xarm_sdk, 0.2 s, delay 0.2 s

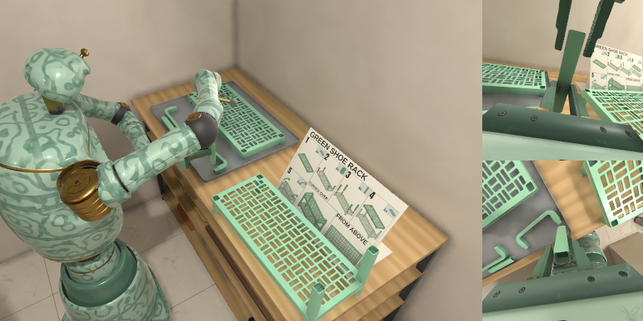R 530 1 1003, -1 0 -100, -29 -96 0, 37. L 512 8 929, 97 -25 0, -25 -97 -1, 24. Base. Camera 82 -936 1825, 38 63 -68, 85 -53 -1
right.set_servo_cartesian([529.8, 0.6, 1002.7, 179.8, 0.6, -17.1])
right.set_gripper_position(285)
left.set_servo_cartesian([512.4, 7.6, 928.6, -68.9, -89.7, -125.7])
left.set_gripper_position(187)
base.move(0.0, 0.0, 0.0)

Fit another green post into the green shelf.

right.set_servo_cartesian([529.8, 0.2, 1003.1, 180.2, 0.6, -17.2])
right.set_gripper_position(0)
left.set_gripper_position(0)
